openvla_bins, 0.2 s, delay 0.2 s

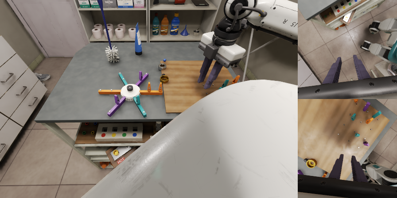R 216 -64 513, -1 64 77, 42 70 -58, 27. L -328 164 224, 0 64 77, 95 25 -21, 40. Base. Head -42 50. Camera 454, 0 -64 -77

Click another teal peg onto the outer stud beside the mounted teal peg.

152 132 138 128 135 136 53 128 128 128 128 128 128 80 128 128 128 128 128
